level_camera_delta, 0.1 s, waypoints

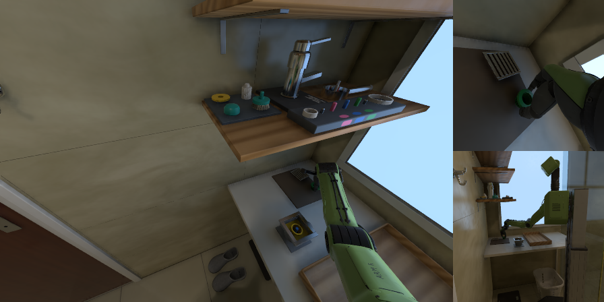R 472 642 502, 11 99 -8, 56 0 83, 26, tips 15 18 124, 15 74 126, 6 43 69, -10 41 61. Base. Camera 680, 0 63 78, 100 0 0

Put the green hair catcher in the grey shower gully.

R498485498500499499486t500509499i501490499m500500497r500501497 B500500500
